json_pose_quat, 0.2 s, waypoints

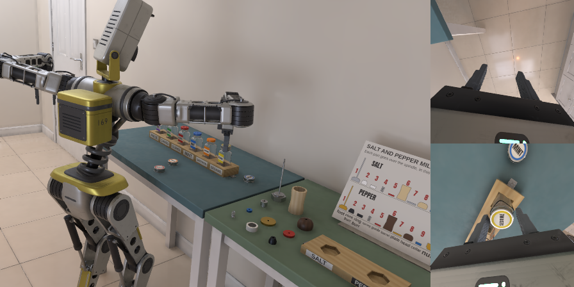R 408 -330 118, 0 0 -100, -91 -42 0, 57. L 215 594 163, 0 0 -100, -74 67 0, 63. Base. Camera -984 -1035 644, 83 45 -32, 50 -86 10
{"right": {"position": [0.408, -0.330, 0.118], "rotation": [0.000, -0.844, 0.537, 0.001], "gripper": 0.057}, "left": {"position": [0.215, 0.594, 0.163], "rotation": [0.001, -0.404, 0.915, 0.001], "gripper": 0.063}, "base": [0.000, 0.000, 0.000]}

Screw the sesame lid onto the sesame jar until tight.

{"right": {"rotation": [0.000, -0.909, 0.417, 0.001]}}
